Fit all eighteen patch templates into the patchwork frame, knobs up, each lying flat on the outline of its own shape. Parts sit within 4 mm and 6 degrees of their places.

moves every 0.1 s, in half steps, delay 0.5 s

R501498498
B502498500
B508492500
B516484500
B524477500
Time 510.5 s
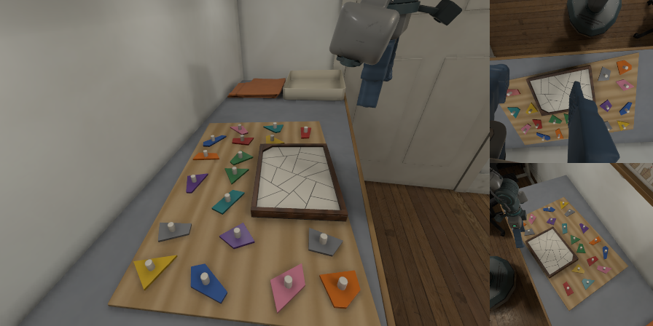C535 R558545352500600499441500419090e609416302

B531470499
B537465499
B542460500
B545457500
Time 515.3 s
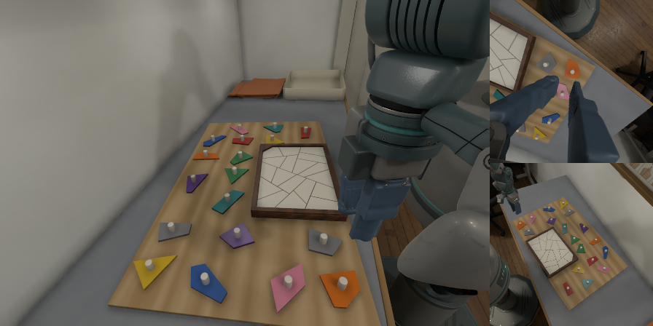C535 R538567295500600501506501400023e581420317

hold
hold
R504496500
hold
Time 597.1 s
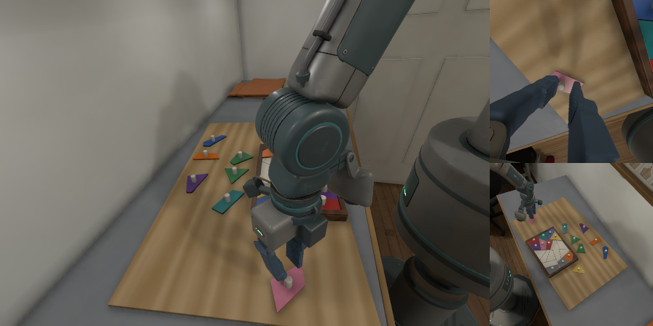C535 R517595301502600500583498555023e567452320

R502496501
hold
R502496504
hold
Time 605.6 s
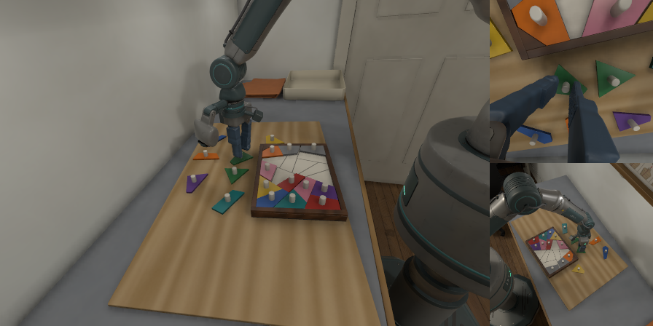C535 R491602398501600500441501419023e554468374

hold
R502496501
hold
R502496501
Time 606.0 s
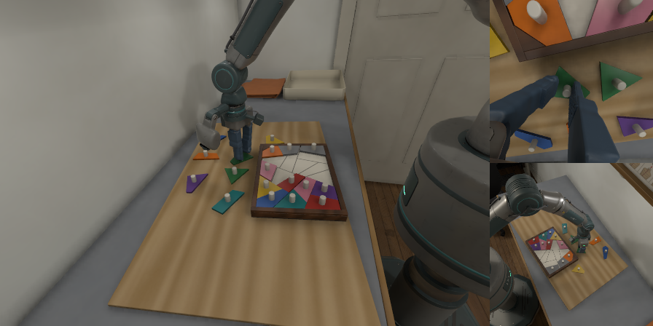C535 R491603398500600500441500419023e554469375

R503480499
R504460498
R509446493
R518442485497498501500
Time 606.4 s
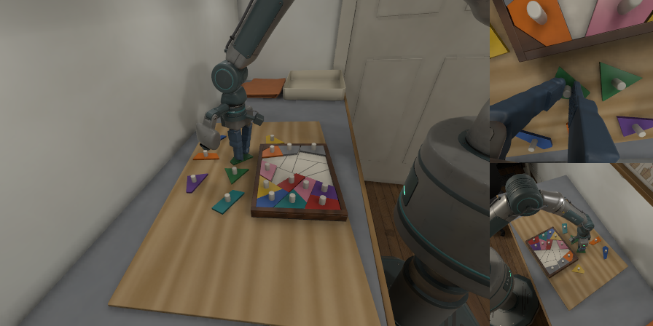C535 R491603399501600500441500419012e554469375

R533454471497496501500
R549472457499494502500
R564488443500492500500
R573494432498490499500
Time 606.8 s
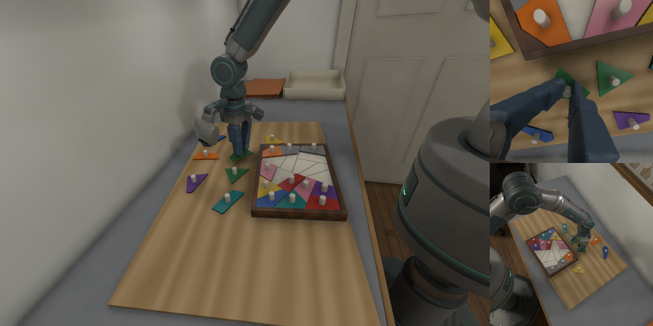C535 R492596398500600500441500419012e557464373

R577498429498490499500
R576498431497490501500
R567498438497492501500
R556498449498494499500
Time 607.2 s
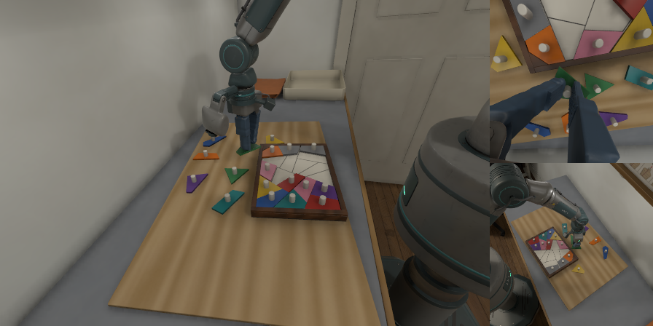C535 R503590387499600500445499416012e564454368

R538502467497496498500
R522508483
R509522493
R504532498
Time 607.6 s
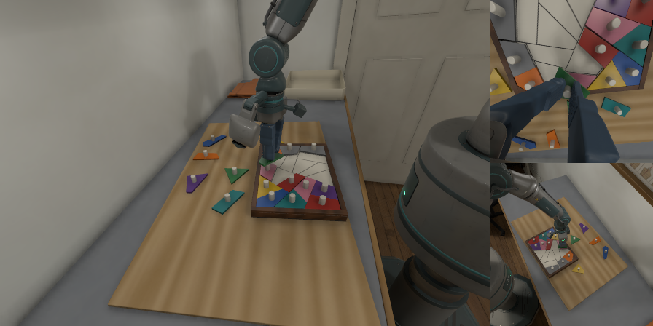C535 R517589374498600499451498413012e572446361

R503522499
hold
R502496501
hold
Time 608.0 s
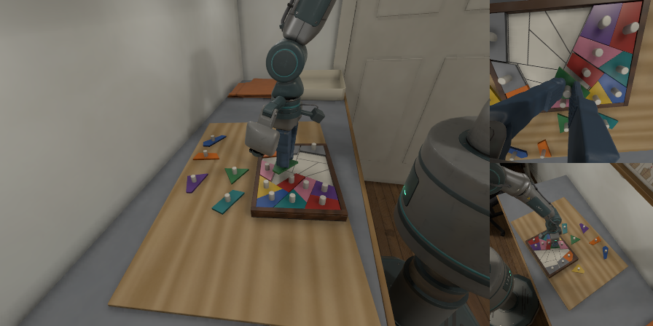C535 R522592369499600497452497412012e572445359

R502498501
R502506501499500502500
R500514500
R496512495
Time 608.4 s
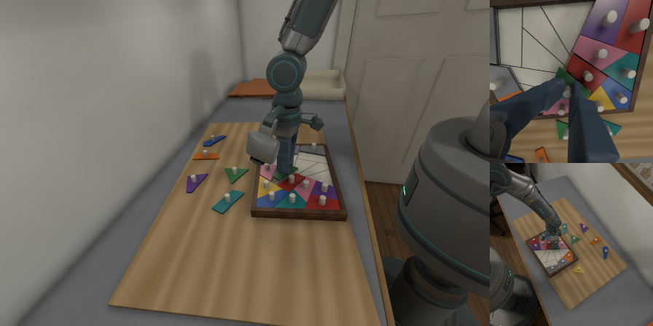C535 R522595369499600497452497412012e570447360

R494504490
R496500491
R497500494500500500510
R499500497500500500507
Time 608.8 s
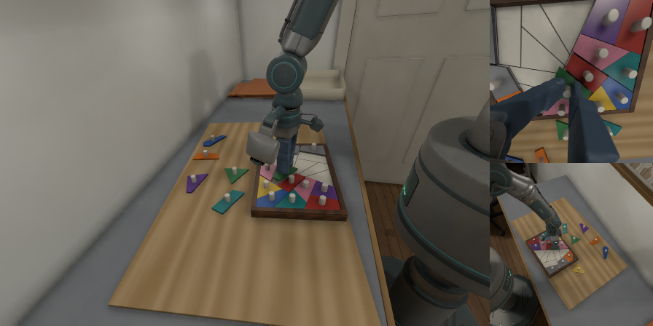C535 R522597369499600497452497412012e568448360

hold
hold
hold
hold
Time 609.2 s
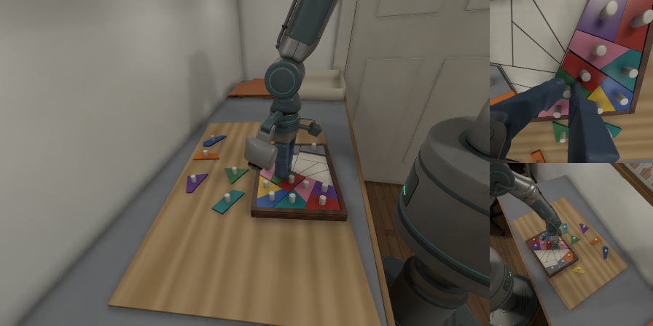C535 R521598367499600497452497412012e567449359

hold
hold
hold
hold
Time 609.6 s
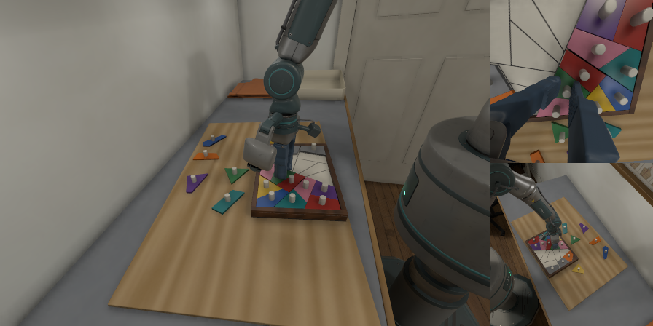C535 R521598367499600497452497412019e567449359

hold
R503498499
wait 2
R503476499
R501458498
R497458501502496501500
R489474507502488501504
R465486516503474499500
R437494523503458499500
R415498529503442499500
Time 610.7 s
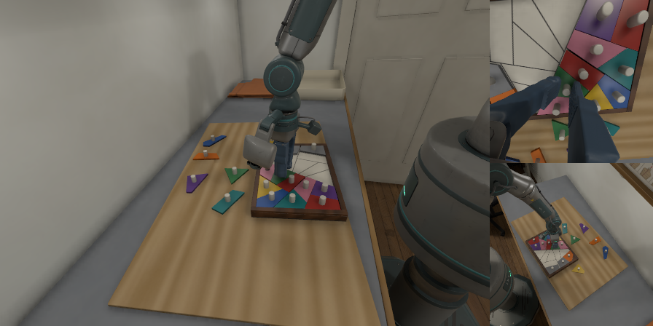C535 R521594367499600497452497412019e570447358

R403500533502432501500
R413508530502438501500
R430518524503452499500
R454520515502468501500
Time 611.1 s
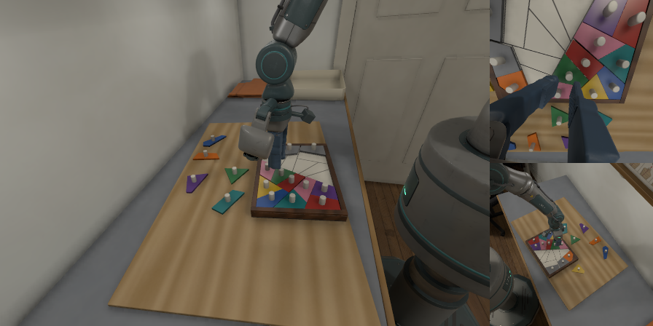C535 R512591370499600499470498405023e568448359

R473518510502480501500
R490508506
R499500502501498503500
R503498499
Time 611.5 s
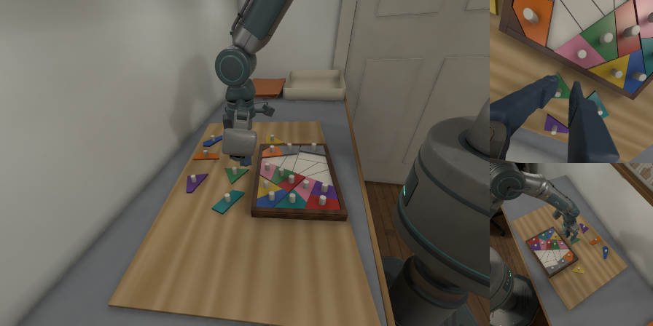C535 R492594377501600499518499402023e558459362

hold
R503500499
R503516499
R502532501
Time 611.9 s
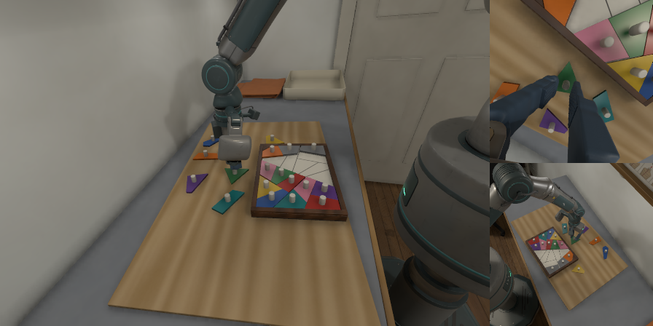C535 R490596378500600500524500403023e555462362

R501532503
R501520505500500500485
R502506504
hold
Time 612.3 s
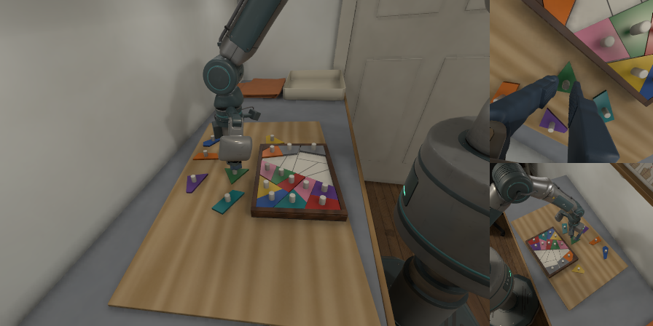C535 R490598377500600500524500403023e555463363

R502498501
R502496501
R502480501
R504462500499502502500
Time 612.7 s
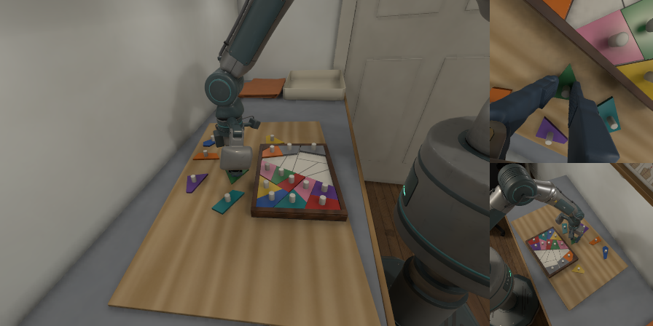C535 R489603378500600500524500403013e552466363

R513446498499508502500
R525442496500516500500
R548454489500534500500
R571472482500552500500
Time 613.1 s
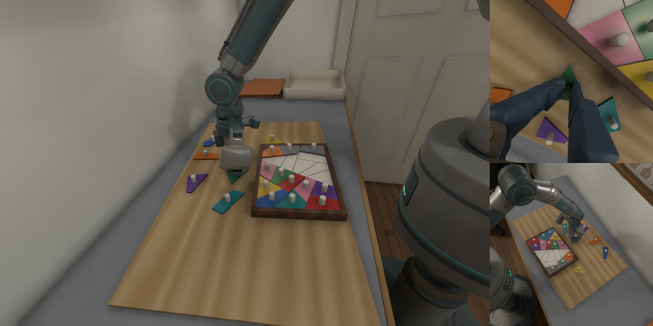C535 R489602378500600500524500403012e553466363

R592486478497568501500
R605494476497580501500
R610498475497584501500
R609498474498584499500
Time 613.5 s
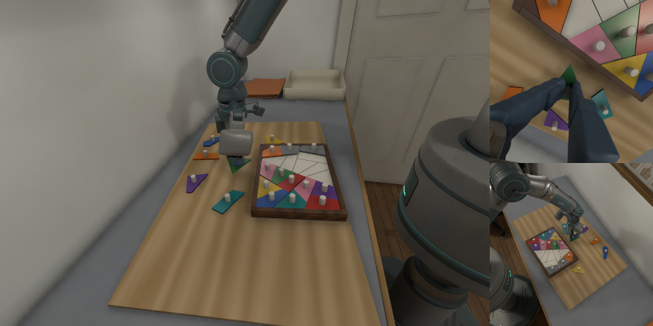C535 R497591376499600500504500400012e560456362

R609498474498586499500
R608498475498584499500
R597496478497574501500
R580498482497560501500
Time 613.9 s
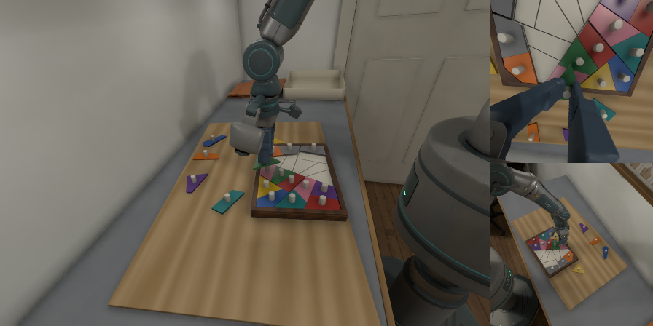C535 R516590372498600500454499411012e571446359

R553502489498540499500
R527508493498522499500
R511524497
R505534499
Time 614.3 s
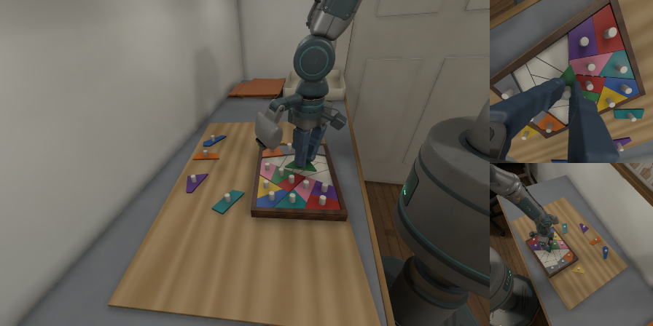C535 R540589366497600500409497460012e581438357

R502522501500500500500
hold
hold
R503506499
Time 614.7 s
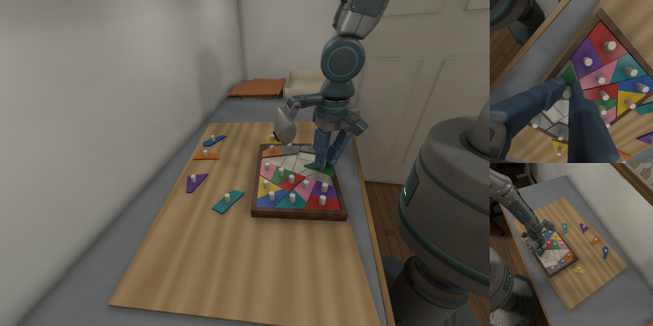C535 R546593365498600499404497474012e582438357

R504516498
R503512495
R504504493500502500500
R506500494
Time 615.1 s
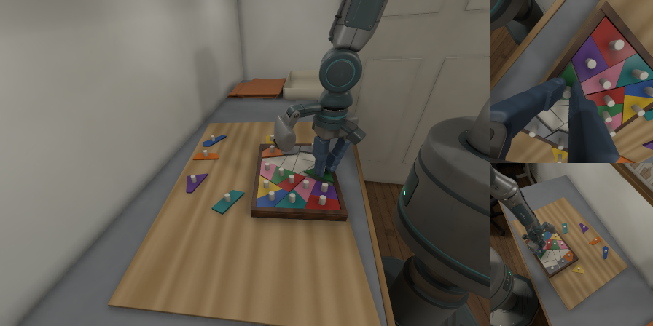C535 R546595365498600499403497474012e579440358

R505500496500500500510
R504498498500500500506
hold
hold
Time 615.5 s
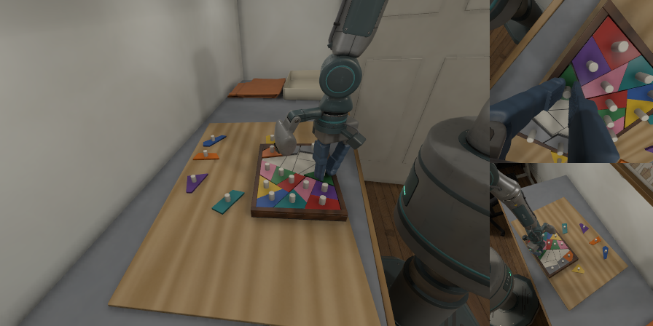C535 R546598364498600499403498474012e576442358

hold
hold
hold
hold
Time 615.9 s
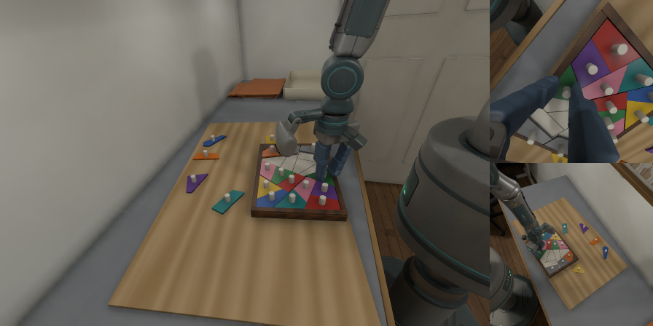C535 R546598364498600500403498475019e576442357

R503478499
R500458500500498500500
R499458506500494500500
R496472519500488500505
R484486542501474498500
R475496566501456498500
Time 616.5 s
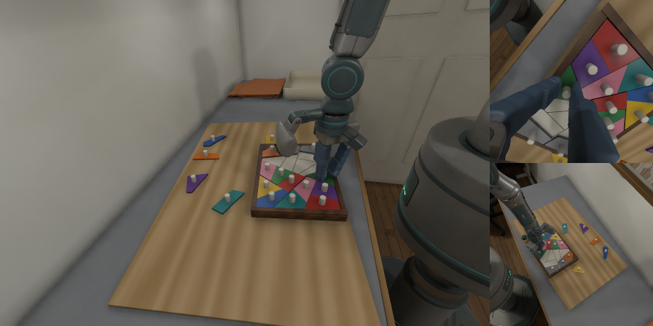C535 R546595363498600500403498475018e578441357

R462500591503438499500
R455498608503426499500
R452496613503422499500
R453498614503422499500
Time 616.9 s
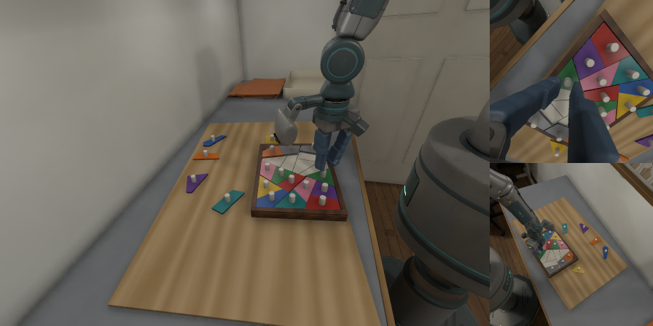C535 R545590368498600500407498464023e583438358

R452498616503422499500
R452500613503424499500
R457508596503434499500
R468518574503448499500
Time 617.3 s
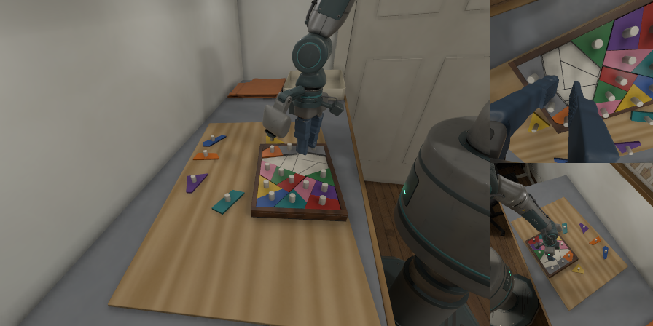C535 R535591390499600499437499422023e579443370

R479520548502464501500
R488518528502480501500
R496510511502492501500
hold
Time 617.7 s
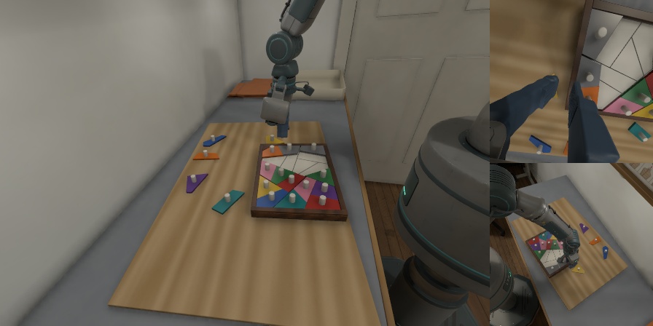C535 R524592413500600499488499401023e574451382

R501498498502500501500
hold
R501500498
R500516500
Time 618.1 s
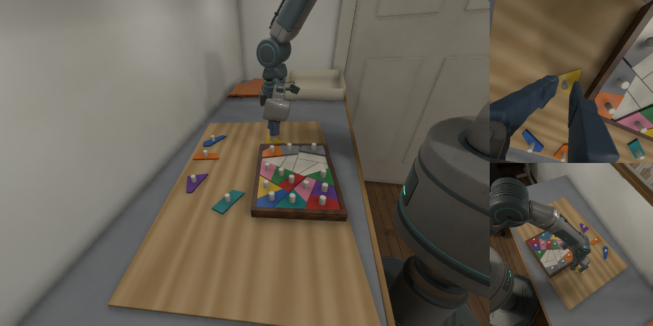C535 R521596421500600499506499400023e571456387

R500532500
R501532503
R501520503502500501485
R501508503
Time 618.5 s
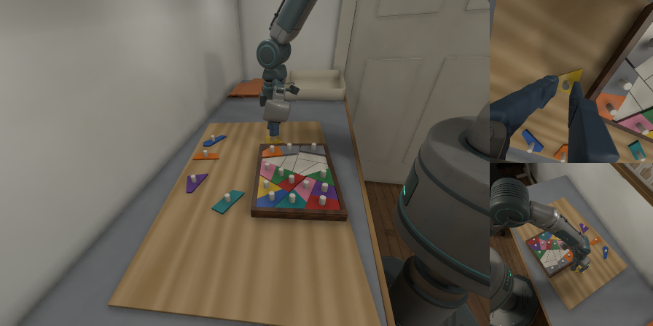C535 R521597421500600500507500400023e571456387

hold
R503496499500500500500
hold
hold
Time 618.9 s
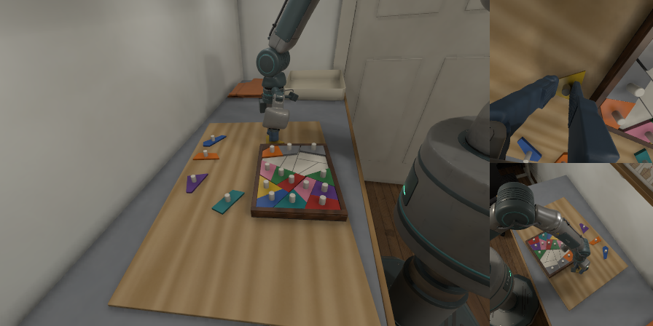C535 R521603422500600500506500400023e568460389

R500496500
R501480498
R502462497500498500500
R502446492500494500500
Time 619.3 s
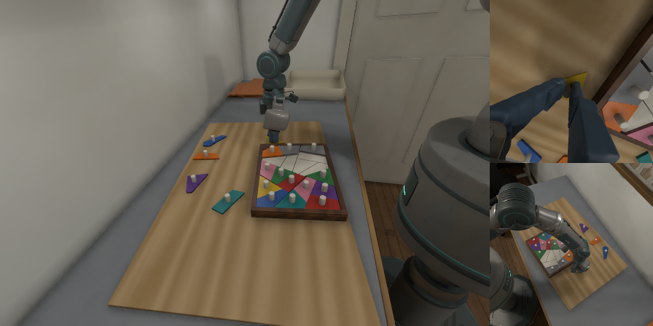C535 R521603422500600500507500400012e568461389

R503442483498486499500
R504454465499472497500
R504474446499458497500
R504488430498446499500
R503494420498438499500
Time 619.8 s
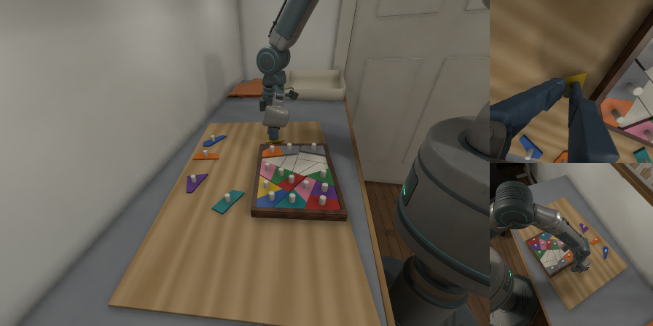C535 R521598421500600500508500400012e571456387

R503498416498434499500
R505498417497434498500
R506498427497440498500
R503498439496452500500
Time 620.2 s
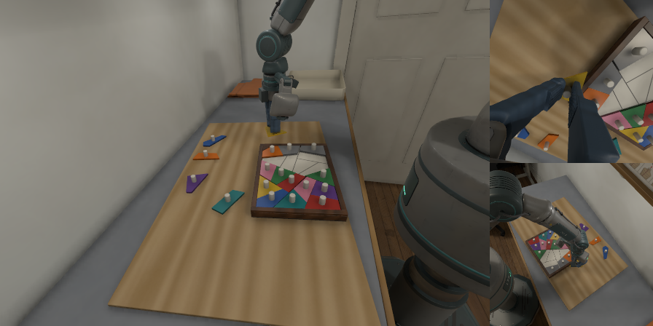C535 R521590412501600500532499405012e574450380

R503502460497468501500
R503508479498484499500
R502522492498494499500
R501532498
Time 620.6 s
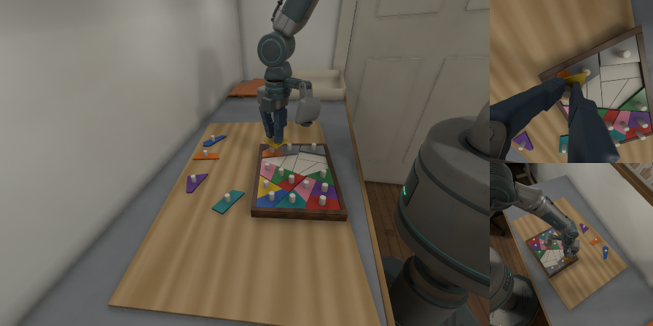C535 R522589395502600499574498432012e573447371

R503522499
R503506499
hold
hold
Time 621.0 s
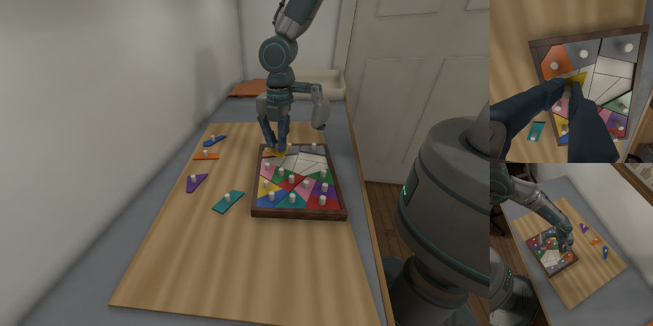C535 R522591387503600498586496449012e571448369

R502506501500498500500
R499514502
R495512501
R491504504
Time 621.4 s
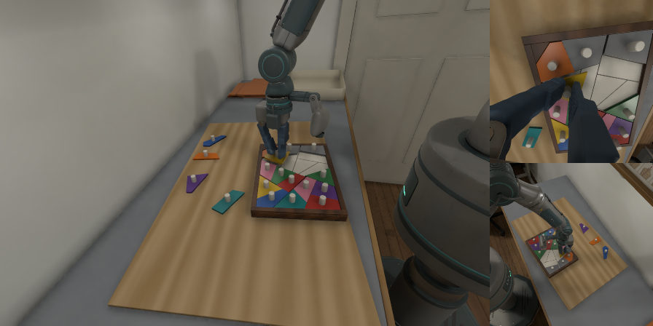C535 R522595387503600498586496449012e569450369

R492500502
R496500502501500503510
R500500500501500503507
R502498501500500500500
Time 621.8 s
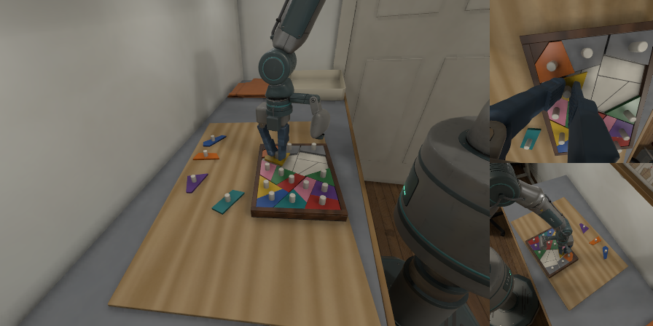C535 R522598387503600498587496450012e567452370

R500498500
hold
hold
hold
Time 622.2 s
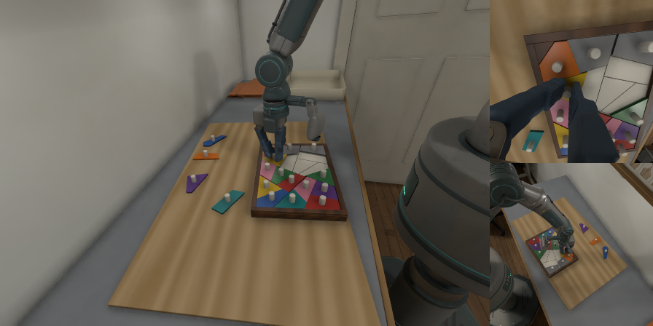C535 R520598388502600498587497450022e567452370

hold
hold
R503476499
R503456499
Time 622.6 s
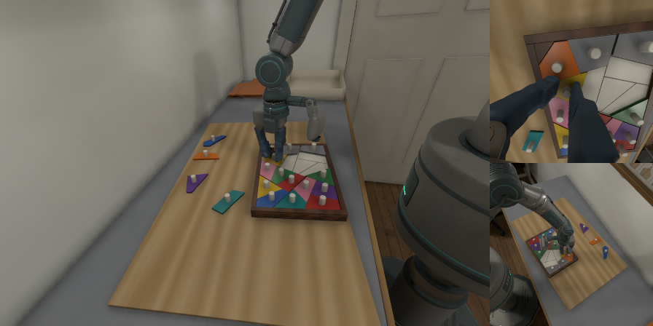C535 R520598388503600498587497450019e567453370

R497458501
R485472505500498500504
R461486514
R438494522501498503500
R416498527501498503500
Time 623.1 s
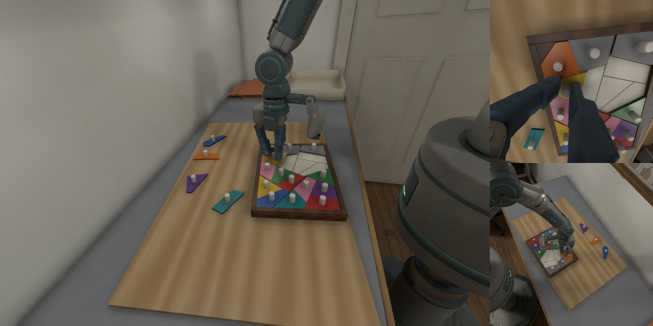C535 R520594388503600498587497450019e569450369

R402498532502496501500
R395498536502496501500
R394498535501496503500
R394498535
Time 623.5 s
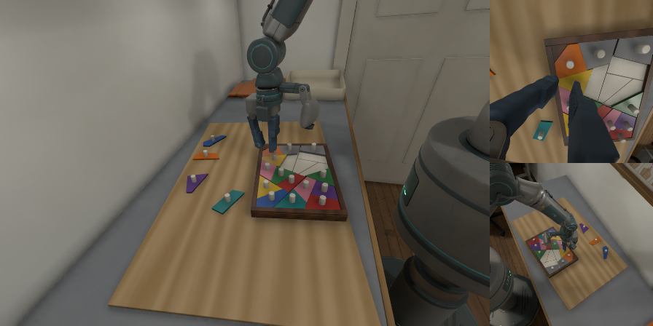C535 R512591390502600498587497451023e568452370

R396500534501498503500
R411508529502496504500
R431518522
R456520516
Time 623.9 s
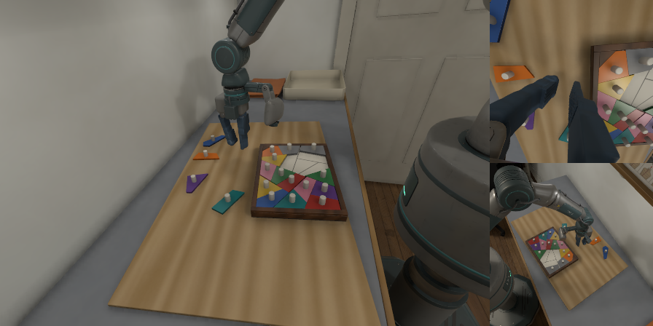C535 R489591398502600499589497454023e557464373

R474518508
R489508503500500504500
hold
R503496502
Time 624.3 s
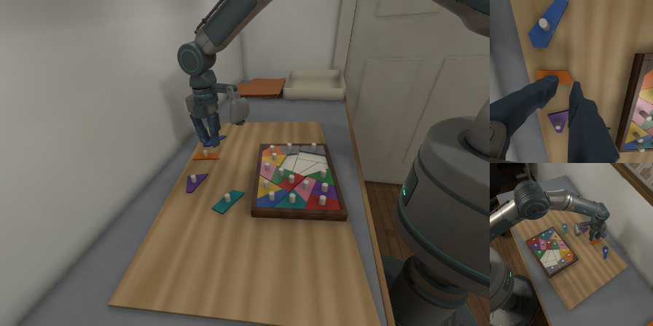C535 R469593404502600499590498456023e547481376

hold
R502502501
R503518499
R502532501
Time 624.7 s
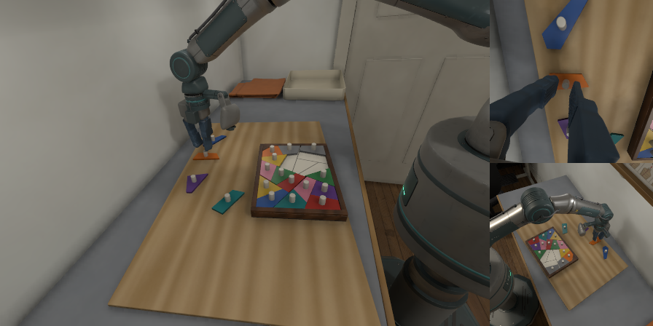C535 R465596405500600499590499456023e545485377

R499532502
R499520502500500500485
R500506500
R502500501
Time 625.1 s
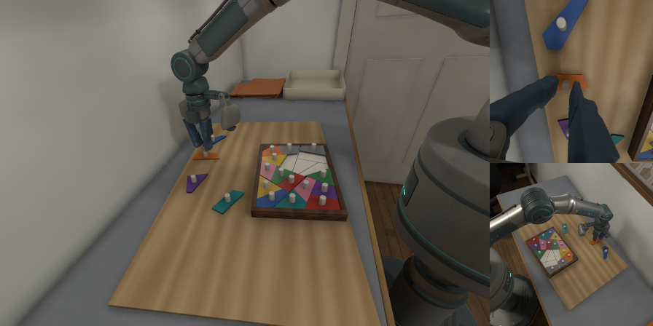C535 R465598405500600499590500456023e545486377

hold
hold
hold
R503496499
